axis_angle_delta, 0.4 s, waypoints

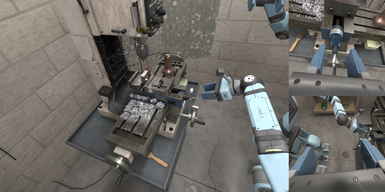R 434 -218 1292, -10 92 -39, 98 16 10, 94. L 585 98 1035, 88 0 -47, 0 -100 0, 46. Camera 563 650 1540, 39 -60 -70, -90 -42 -13

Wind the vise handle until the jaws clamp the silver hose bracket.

left position: -0.4 -0.8 -10.8; rotation: -0.03 1.00 0.00 10.4
